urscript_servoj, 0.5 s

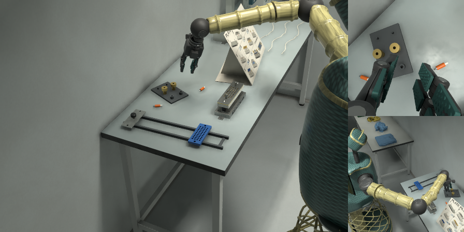R joints 105 59 71 98 -99 -70 -81, 841 -412 159, 34 -7 -94, -81 -53 -26, 38. Torso joints 610. Base. Camera 13 1145 1140, 41 -70 -58, -88 -47 -5
servoj([1.8397, 1.0371, 1.2436, 1.7065, -1.7290, -1.2276, -1.4139])
rq_move(169)
set_torso([0.610])
set_base([0.000, 0.000, 0.0000])

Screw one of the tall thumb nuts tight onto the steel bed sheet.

servoj([1.7503, 0.8278, 1.2610, 1.3025, -1.4477, -1.3685, -1.8890])
set_base([0.000, 0.000, -0.0002])
